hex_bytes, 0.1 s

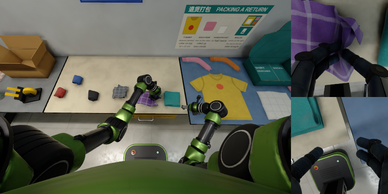R 310 774 305, 0 96 28, 96 8 -26, 55, tips 0 -36 145, 12 36 147, -12 36 147. L 72 828 424, 4 100 -1, 98 -4 -20, 0, tips 0 11 145, 12 -6 147, -12 -6 147. Base. Head 0 62. Camera 1665, 0 88 47, 100 0 0

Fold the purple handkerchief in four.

8008008008008008009098008008008008008008008008007FE7D17BB78E808805FFF800800800800800800800800800800800800800800
